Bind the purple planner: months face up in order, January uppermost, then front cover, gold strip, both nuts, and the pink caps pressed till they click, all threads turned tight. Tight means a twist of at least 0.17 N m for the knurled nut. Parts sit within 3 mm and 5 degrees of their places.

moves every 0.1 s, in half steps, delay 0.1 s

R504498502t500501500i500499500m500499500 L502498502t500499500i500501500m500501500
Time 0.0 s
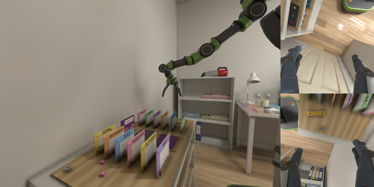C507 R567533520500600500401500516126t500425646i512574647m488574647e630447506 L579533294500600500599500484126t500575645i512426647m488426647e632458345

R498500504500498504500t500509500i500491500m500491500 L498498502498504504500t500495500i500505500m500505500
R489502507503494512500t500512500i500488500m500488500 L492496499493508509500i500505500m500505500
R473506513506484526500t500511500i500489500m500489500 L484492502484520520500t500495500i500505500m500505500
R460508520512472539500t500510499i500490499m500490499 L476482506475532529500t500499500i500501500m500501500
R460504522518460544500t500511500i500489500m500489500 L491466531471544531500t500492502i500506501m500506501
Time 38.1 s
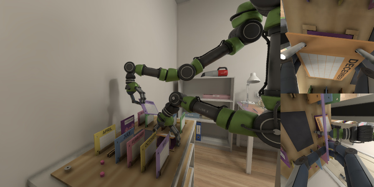C507 R502532438550571450565431467000t500491644i512507646m488506646e572489449 L533580414501600501411501546119t500570645i512434647m488434647e602533338

L501488502
L502474504t500498500
L504448505
L505426506
L506410508499502503500
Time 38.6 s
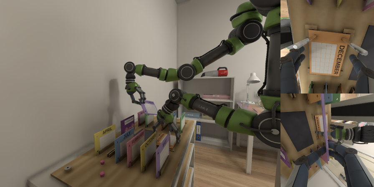C507 R502532438550571450565431467000t500491644i512507646m488506646e572489449 L533574414501600501411501546117t500568646i512434647m488434647e601533338

L507408510
L506424508
L504446505498500501500
L503472503
L503488501
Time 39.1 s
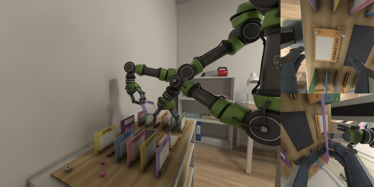C507 R502532438550571450565431467000t500491644i512507646m488506646e572489449 L534558416500600500412500547117t500568646i512434647m488434647e598534342

hold
hold
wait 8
L503494501502502504500
L505488502502504510500
L509480505507508521500
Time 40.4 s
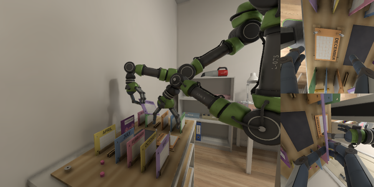C507 R502532438550571450565431467000t500491644i512507646m488506646e572489449 L534557416499600500412499547117t500568646i512434647m488434647e598534343

L512474508510512531500
L513466509513516538500
L514462511515516542500
L514462511515516542500
L514462511514516544500
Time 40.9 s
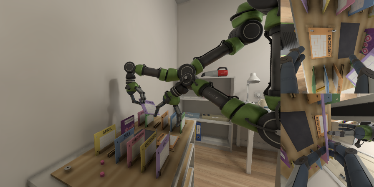C507 R503532438550571450565431467000t500491644i512507646m488506646e572489449 L535551418475596510420474554117t500568646i512434647m488434647e603533335

L514464511514516544500
L510464513516516543500
L494460525515516542500
L474458540515516542500
L448454559513516543500
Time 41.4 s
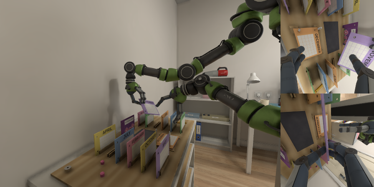C507 R503532438550571450565431467000t500491644i512507646m488506646e572489449 L536542422448582524440446559117t500568646i512434647m488434647e606531322

L430454572515516542500
L425462572512514536500
L433472561511512528500
L455486541506506517500
L476496520
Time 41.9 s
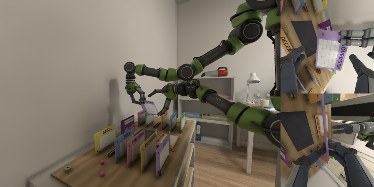C507 R502532438550571450565431467000t500491644i512507646m488506646e572489449 L521534436432564536463428558117t500568646i512434647m488434647e604533330

L493502508
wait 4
L502498499
hold
hold
hold
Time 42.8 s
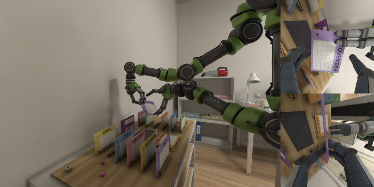C507 R502532438550571450565431467000t500491644i512507646m488506646e572489449 L519534438431562537465426558117t500568646i512434647m488434647e603533333

L489508505498504501500
L477516513498506501500
L468524517498506501500
L470524516
L481518511500502500500
hold
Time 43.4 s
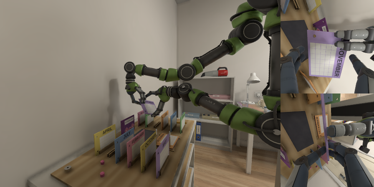C507 R502532438550571450565431467000t500491644i512507646m488506646e572489449 L514538440432562538467427559117t500568646i512434647m488434647e602533336

hold
Lt500496500i500503500m500503500
Lt500488500i500511500m500510500
Lt500488500m500510500
Lt500494500i500510500m500510500
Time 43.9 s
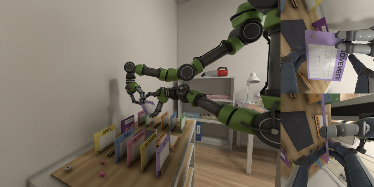C507 R503532438550571450565431467000t500491644i512507646m488506646e572489449 L513539441432562539467427559109t500563646i512437647m488437647e601533337

Lt500498501i500501501m500500501
Lt500490502i500506502m500505502
Lt500481502i500511502m500510502
Li500513501m500512501
Rt500510496i500490495m500492497 Lt500482501i500515501m500514501
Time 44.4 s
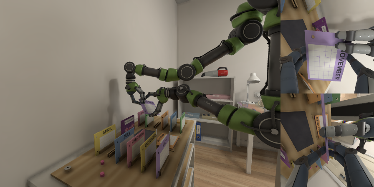C507 R502532438550571450565431467000t500491644i512507646m488506646e572489449 L513539441432562539467427559100t500558646i512441647m488441648e601533337

R501496502t500503499i500496499m500497499
R499494503t500499500i500501500m500501500 Li500515501m500514501
R494488507499500503500t500498500i500502500m500502500
R489478514501502506500t500497499i500503499m500503499 L504500498
R479460527502502514500t500496500i500504500m500504500 L506502495498498496500
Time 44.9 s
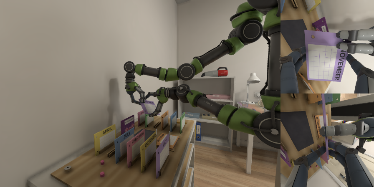C507 R502531438549571450565431467002t500489645i512509646m488508646e571489449 L513539441432562539467427559099t500558646i512441647m488441647e601533337

R474450538504504523500t500495500i500505500m500506500 L510502489496496491500
R488464545503506531500t500496501i500505501 L519504480493492481500
R512490545503506536500 L528508470491488471500
R535516543505506540500m500502501 L535512462488486464500
R548526542505506540500 L538512458486484460500
